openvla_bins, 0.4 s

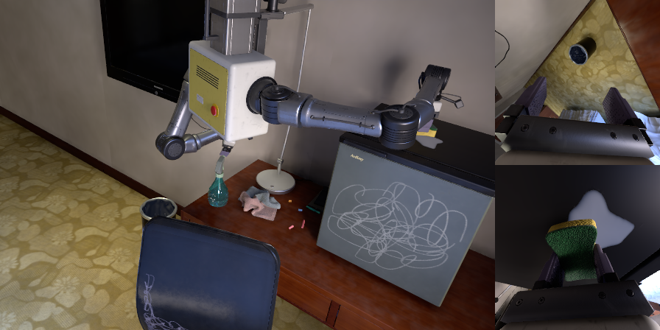R 606 -141 1394, -8 85 51, 2 52 -86, 48. L -112 -98 1965, -34 48 81, -5 85 -53, 94. Base. Camera 1867, 8 -85 -51

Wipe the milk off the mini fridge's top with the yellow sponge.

129 151 95 128 128 128 122 128 128 128 128 128 128 255 128 128 128
